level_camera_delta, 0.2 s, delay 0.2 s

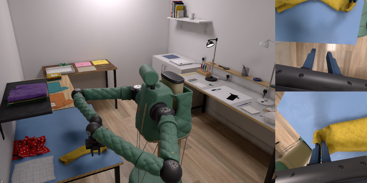R -242 1018 1351, 27 96 -1, -96 27 3, 4. L -270 925 1133, -4 99 17, 97 0 25, 31. Base. Camera 1065, 0 40 92, 100 0 0

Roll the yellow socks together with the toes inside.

R488496501499500480496 L500500500 B500500500
